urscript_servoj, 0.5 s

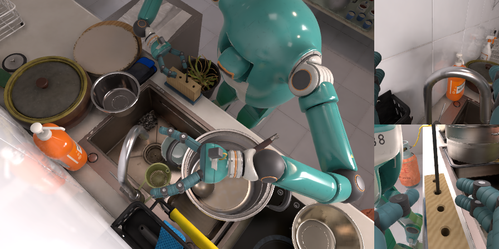R joints 21 72 -25 119 142 -61 2, 291 -140 331, -22 95 -24, 97 22 -1, 44, tips 0 -30 145, 12 31 146, -12 31 146. L joints 47 78 -1 112 -96 35 -84, 577 260 651, 82 -57 -7, -57 -82 -3, 126, tips 0 75 145, 12 -74 147, -12 -74 147. Torso joints 458. Base. Camera 640 433 1228, -25 -34 -91, -85 52 4
servoj([0.3738, 1.2535, -0.4302, 2.0827, 2.4794, -1.0564, 0.0293]) # right
rq_move(166) # right
set_thumb([0.000, -0.030, 0.145]) # right
set_index([0.012, 0.031, 0.146]) # right
set_middle([-0.012, 0.031, 0.146]) # right
servoj([0.8133, 1.3698, -0.0126, 1.9589, -1.6698, 0.6066, -1.4651]) # left
rq_move(0) # left
set_thumb([0.000, 0.075, 0.145]) # left
set_index([0.012, -0.074, 0.147]) # left
set_middle([-0.012, -0.074, 0.147]) # left
set_torso([0.458])
set_base([0.000, 0.000, 0.0000])

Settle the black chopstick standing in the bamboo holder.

servoj([0.1132, 1.1801, -0.2673, 2.1811, 2.5245, -0.9007, -0.0375]) # right
rq_move(167) # right
set_thumb([0.000, -0.031, 0.146]) # right
set_index([0.012, 0.030, 0.147]) # right
set_middle([-0.012, 0.030, 0.147]) # right
servoj([0.8169, 1.3722, -0.0110, 1.9592, -1.6697, 0.6082, -1.4627]) # left
set_base([0.000, 0.000, 0.0004])
